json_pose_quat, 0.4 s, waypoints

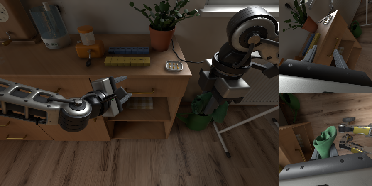R 359 -191 882, -1 0 -100, -100 -9 1, 22. L 467 49 855, 81 -46 -35, -49 -23 -84, 55. Base. Head 0 46. Camera 121 0 1180, 70 0 -72, 0 -100 0
{"right": {"position": [0.359, -0.191, 0.882], "rotation": [0.002, 0.738, -0.675, -0.001], "gripper": 0.022}, "left": {"position": [0.467, 0.049, 0.855], "rotation": [0.166, -0.565, 0.598, -0.544], "gripper": 0.055}, "base": [0.000, 0.000, 0.000], "head": [-0.001, 0.799]}

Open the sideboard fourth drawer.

{"right": {"rotation": [0.003, 0.738, -0.675, -0.001], "gripper": 0.021}, "left": {"position": [0.462, 0.151, 0.796], "rotation": [0.343, -0.608, 0.612, -0.372]}}
